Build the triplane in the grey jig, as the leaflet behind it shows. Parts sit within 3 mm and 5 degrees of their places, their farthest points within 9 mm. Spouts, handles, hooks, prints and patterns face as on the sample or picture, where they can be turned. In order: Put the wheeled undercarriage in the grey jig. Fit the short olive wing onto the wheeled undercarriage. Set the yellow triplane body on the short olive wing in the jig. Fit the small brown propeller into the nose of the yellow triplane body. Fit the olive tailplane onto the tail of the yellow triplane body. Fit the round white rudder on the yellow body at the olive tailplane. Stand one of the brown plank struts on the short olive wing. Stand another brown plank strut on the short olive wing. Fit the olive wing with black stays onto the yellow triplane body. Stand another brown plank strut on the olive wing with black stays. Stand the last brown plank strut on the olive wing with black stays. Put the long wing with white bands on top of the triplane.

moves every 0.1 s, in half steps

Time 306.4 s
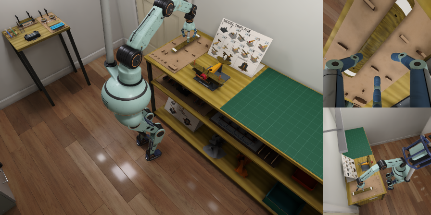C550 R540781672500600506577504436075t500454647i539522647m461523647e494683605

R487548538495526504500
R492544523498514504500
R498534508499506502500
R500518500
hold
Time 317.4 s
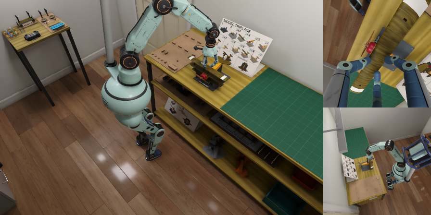C550 R565759559501600500573499568034t500477647i523513647m478513647e493647551

Rt500503500i495497500m505497500
Rt500504499i496498499m504498499
Rt500509496i490494495m510494495
Rt500499500i499499500m501499500
Rt500497501
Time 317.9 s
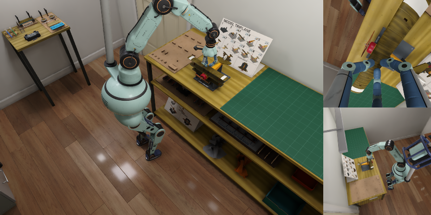C550 R565759559501600500573499568016t500484645i514508644m486508644e493647551

hold
hold
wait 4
R500502500
R500508500
R500516500
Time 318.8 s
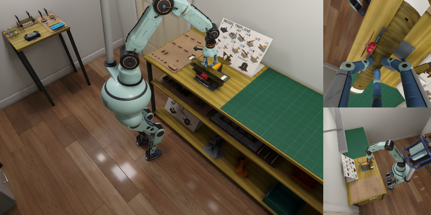C550 R565760559501600500573499568023t500481646i517510646m483510647e494647551

R499516502
R499514502
R499512502
R499514502
R500514500m499501501
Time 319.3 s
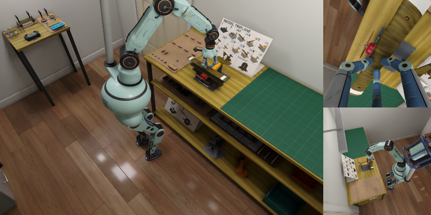C550 R565762560501600500573499568023t500479647i517509646m483508646e495648551

R500512500t500499500i502503501m497503501
R500506500t500498500m497504501
R500498500i503504502m496504502
R500490500t500499500m496504502
R500486500
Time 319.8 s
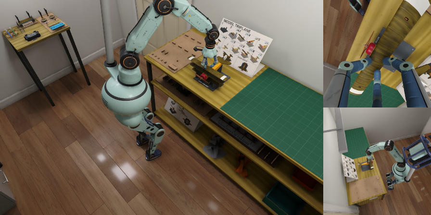C550 R565761560501600500573499568030t500478647i519512647m480512647e494648551

R500490500t500501500i500499500m500499500
Rm501498499
Ri499499499
hold
Rm501500500
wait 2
R500486500
